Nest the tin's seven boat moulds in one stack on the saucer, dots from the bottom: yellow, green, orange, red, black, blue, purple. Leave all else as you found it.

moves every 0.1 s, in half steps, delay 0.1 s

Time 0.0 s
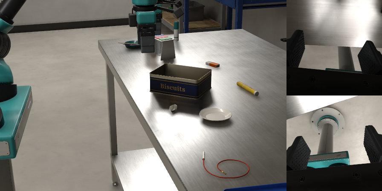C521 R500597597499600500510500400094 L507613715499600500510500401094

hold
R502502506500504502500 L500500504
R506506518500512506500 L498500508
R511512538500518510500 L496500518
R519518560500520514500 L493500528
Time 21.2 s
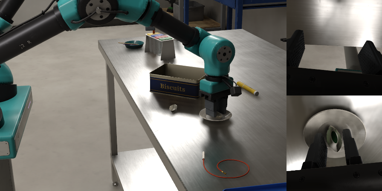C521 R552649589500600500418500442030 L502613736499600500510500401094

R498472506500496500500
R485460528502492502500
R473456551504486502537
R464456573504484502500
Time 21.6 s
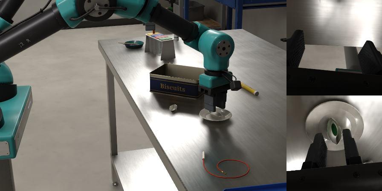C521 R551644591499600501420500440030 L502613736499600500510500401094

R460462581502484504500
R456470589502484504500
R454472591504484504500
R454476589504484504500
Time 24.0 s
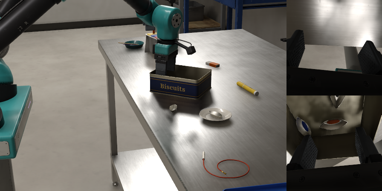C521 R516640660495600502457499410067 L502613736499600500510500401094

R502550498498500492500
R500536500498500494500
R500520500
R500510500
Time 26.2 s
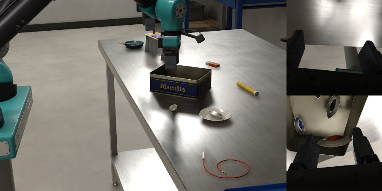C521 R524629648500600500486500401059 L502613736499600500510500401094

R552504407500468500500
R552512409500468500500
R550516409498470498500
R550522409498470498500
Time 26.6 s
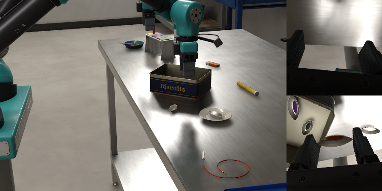C521 R535630628500600500510500401059 L502613736499600500510500401094

R550524409500468500500
R550528409500468500500
R550532413498470500500
R546534417498470500500
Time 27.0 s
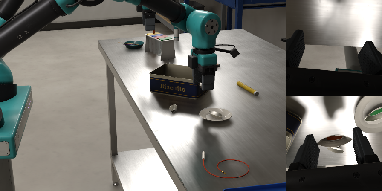C521 R546635609500600500533500406059 L502613736499600500510500401094

R540532429500468500500
R529526449500470498500
R517520472500472498500
R506510488498482500500
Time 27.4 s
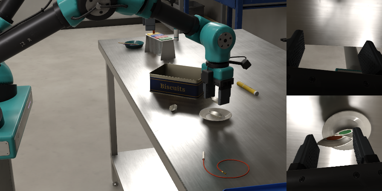C521 R554642596500600500554500416059 L502613736499600500510500401094

hold
R500500500500500500500
R500500500
R500500498
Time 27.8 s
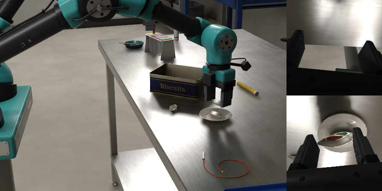C521 R554642594500600500558500418059 L502613736499600500510500401094

R494504490
R489512478
R489522476
R490528480
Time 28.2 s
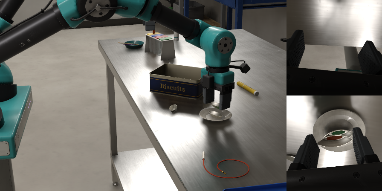C521 R553645591500600500558500418059 L502613736499600500510500401094

R494526488
R498516496500500500510
R500508500500498500507
hold
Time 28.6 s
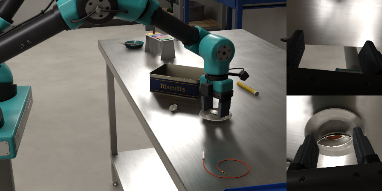C521 R552649589500600500558500419065 L502613736499600500510500401094

R500500500
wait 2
R500488502500498500500
R500474506500494500500
R497458530500482500500
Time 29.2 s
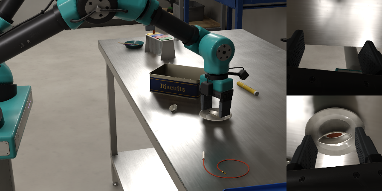C521 R552646590500600500560500420066 L502613736499600500510500401094

R493450558500468500460
R490452584500462500460
R490460596500462500460
R488468602500462500460
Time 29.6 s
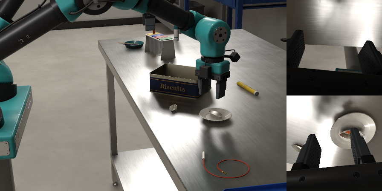C521 R550637604500600500576500435048 L502613736499600500510500401094

R488472604500462500500
R488478606500462500500
R487482608500462500500
R487484608500462500500
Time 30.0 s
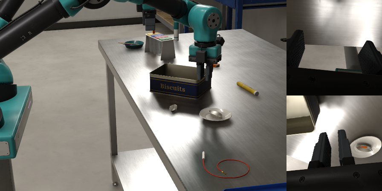C521 R547631629500600500593500463012 L502613736499600500510500401094

R488490604500464500500
R488498600500472500500
R490506588500480500500
R493514564
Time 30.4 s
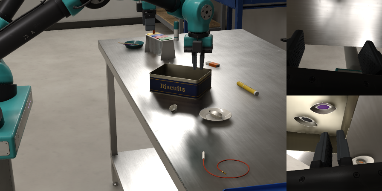C521 R544630650500600500599500484012 L502613736499600500510500401094

R497518536
R500510514
hold
R500500500
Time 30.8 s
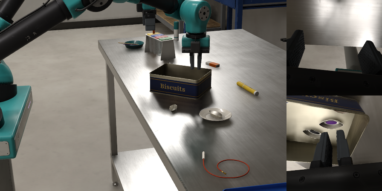C521 R543633655500600500599500485012 L502613736499600500510500401094

hold
R500502500500502500500
R496510498500514500500
R494524494500526500500
R490548490500534500500
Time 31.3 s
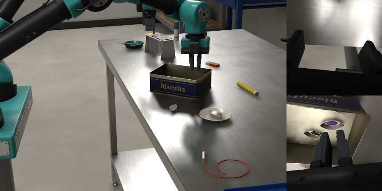C521 R543635655500600500597500475012 L502613736499600500510500401094

R488568490502538500500
R490562492502532500500
R496548496500522500500
R500530500500510500500
